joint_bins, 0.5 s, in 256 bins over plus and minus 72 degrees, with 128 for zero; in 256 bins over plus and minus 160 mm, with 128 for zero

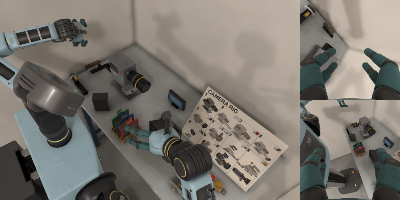R joints 46 59 -1 138 128 -81 95, 282 -106 494, 4 84 -54, 96 -18 -21, 112, tips 19 -66 131, 19 66 131, -19 66 131, -19 -66 131. L joints 62 127 -46 135 -111 76 74, 347 550 427, 45 62 -64, 38 52 77, 59, tips 19 38 131, 19 -38 131, -19 -38 131, -19 38 131. Torso joints 828. Base. Camera 69 -417 1113, 36 51 -78, 82 -57 0

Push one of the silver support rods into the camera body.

128 128 128 128 128 128 128 255 128 128 128 128 128 128 128 128 128 128 128 128 124 125 110 126 126 137 185 137 128 128 128 128 128 128 128 128 128 128 128 128 128 128 128 128
